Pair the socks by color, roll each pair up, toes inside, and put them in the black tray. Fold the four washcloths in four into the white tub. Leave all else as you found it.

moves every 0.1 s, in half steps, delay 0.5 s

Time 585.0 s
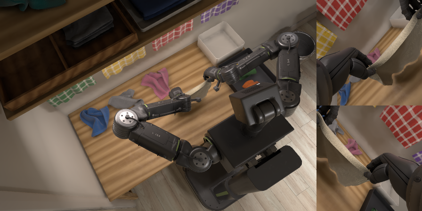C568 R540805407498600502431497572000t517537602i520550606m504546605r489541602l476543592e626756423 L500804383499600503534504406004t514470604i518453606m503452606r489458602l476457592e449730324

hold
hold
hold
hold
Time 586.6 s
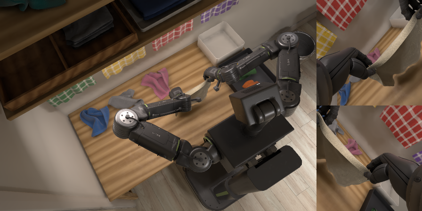C568 R540804407498600502431497572000t517537602i520550606m504546605r489541602l476543592e626756423 L500804383499600503534503406004t514470604i518453606m503452606r489458602l476457592e450729324

hold
hold
hold
hold
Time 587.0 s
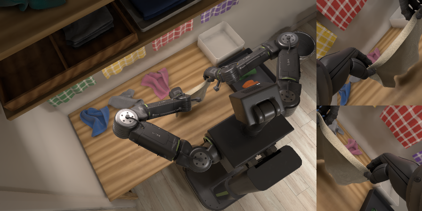C568 R540804407498600502431497572000t517537602i520550606m504546605r489541602l476543592e626756423 L500804383499600503534503406004t514470604i518453606m503452606r489458602l476457592e450729324

hold
hold
hold
hold
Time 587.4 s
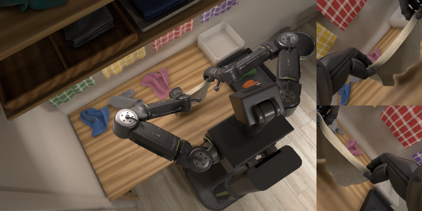C568 R540804407498600502431497572000t517537602i520550606m504546605r489541602l476543592e626756423 L500804383499600503534503406004t514470604i518453606m503452606r489458602l476457592e450729324

hold
hold
hold
hold
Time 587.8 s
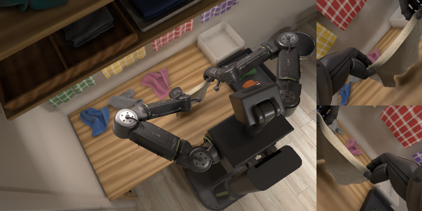C568 R540804407498600502431497572000t517537602i520550606m504546605r489541602l476543592e626756423 L500804383499600503534503406004t514470604i518453606m503452606r489458602l476457592e450729324

hold
hold
hold
hold
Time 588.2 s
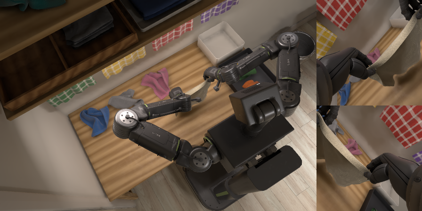C568 R540804407498600502431497572000t517537602i520550606m504546605r489541602l476543592e626756423 L500804383499600503534503406004t514470604i518453606m503452606r489458602l476457592e450729324

hold
hold
hold
hold
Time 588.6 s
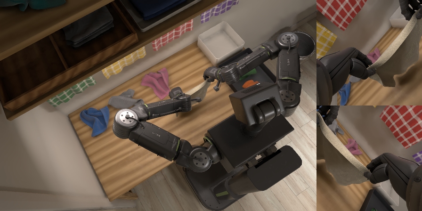C568 R540804407498600502431497572000t517537602i520550606m504546605r489541602l476543592e626756423 L500804383499600503534503406004t514470604i518453606m503452606r489458602l476457592e450729324

hold
hold
hold
hold
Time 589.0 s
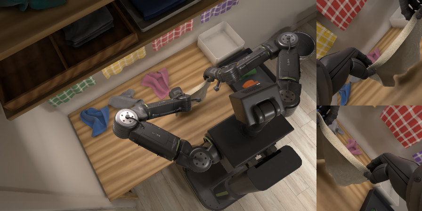C568 R540804407498600502431497572000t517537602i520550606m504546605r489541602l476543592e626756423 L500804383499600503534503406004t514470604i518453606m503452606r489458602l476457592e450729324

hold
hold
hold
R503512494500504500500e496502501 L501512494500496500500
R505526493500508500500e490498503 L501526492500492500500
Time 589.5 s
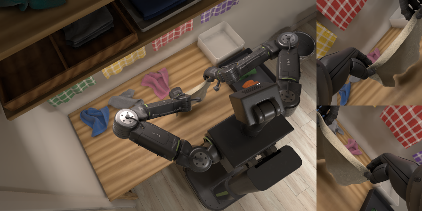C568 R540804407498600502431497572000t517537602i520550606m504546605r489541602l476543592e626756423 L500804383499600503534503406004t514470604i518453606m503452606r489458602l476457592e450729324

R502540496500510500500e483498504 L501540494500490500500
R500548504500510500500e479498503 L496548501500490500500
R492550517500508500500e477494505 L488552517
R484550530e477492505 L480550530
R479546538e481494506 L477546537
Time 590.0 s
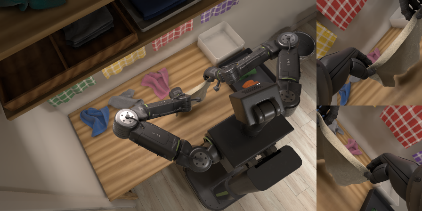C568 R540805407498600502431497573000t517537602i520550606m504546605r489541602l476543592e626756423 L500805383499600503534503406004t514470604i518453606m503452606r489458602l476457592e450730324

R477544539 L475544539
R477540541 L475542539
R477540541 L475540541
R475540541 L475540541
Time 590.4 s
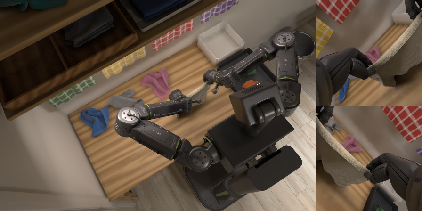C568 R540813408498600502436497577000t516537602i520550606m504546605r489541602l476543592e623756424 L500813383499600503540503408004t514470604i518453606m503452606r489458602l476457592e450735328

R474538543 L472538543
R474538543 L472538543
R474538543e486516500 L472538543e505538509
R474538543e478524497 L474538543
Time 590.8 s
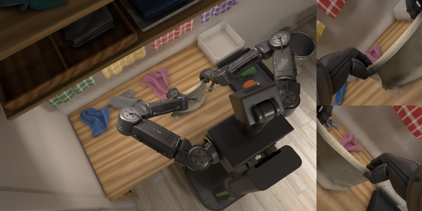C568 R536821415498600502436497577000t516537602i520550606m504546605r489541602l476543592e619756424 L495821390499600503540503408004t514470604i518453606m503452606r489458602l476457592e451740330

R474538543e474526497 L475538541
R474538543e470520498 L475538541
R475538541 L475538541
R475538541 L473538541
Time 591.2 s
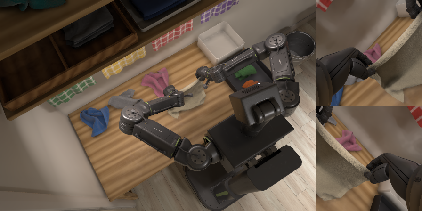C568 R531828422498600502436497577000t516537602i520550606m504546605r489541602l476543592e616759424 L491828398499600503540503408004t514470604i518453606m503452606r489458602l476457592e452745332

R475538541 L473538541
R477536539 L475536539
R479532536 L477532535
R484526528 L482524530
